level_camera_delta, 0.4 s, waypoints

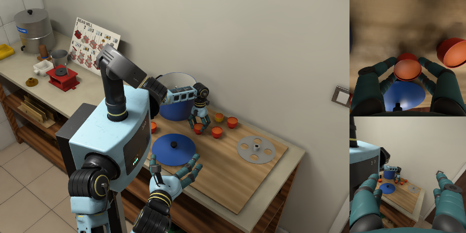R 1 771 668, 27 10 96, 93 -27 -24, 112, tips 19 -66 131, 19 66 131, -19 66 131, -19 -66 131. L 128 1307 1388, 0 99 -16, 82 -9 -57, 42, tips 19 28 131, 19 -30 131, -19 -29 131, -19 29 131. Base. Camera 1363, 0 66 75, 100 0 0

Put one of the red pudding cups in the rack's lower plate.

R500500500500500500500 L495440510500490500484t500492498i500513497m500513497r500488497 B500500500
